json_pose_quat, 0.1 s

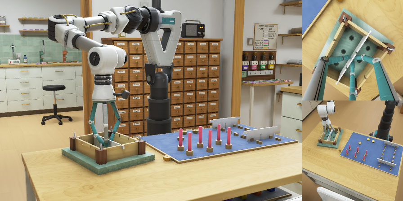R 451 -584 815, 3 1 -100, 7 -100 0, 10, tips 0 -15 199, 8 5 200, -9 4 199. Base. Camera 1464 -1134 1145, -80 58 -16, 59 81 0
{"arm": {"position": [0.451, -0.584, 0.815], "rotation": [0.002, -0.999, -0.034, -0.016], "gripper": 0.010, "thumb": [0.000, -0.015, 0.199], "index": [0.008, 0.005, 0.200], "middle": [-0.009, 0.004, 0.199]}, "base": [0.000, 0.000, 0.000]}

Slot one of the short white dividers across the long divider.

{"arm": {"position": [0.452, -0.582, 0.837], "gripper": 0.026, "thumb": [0.000, -0.020, 0.199], "index": [0.016, 0.010, 0.200], "middle": [-0.016, 0.009, 0.199]}}
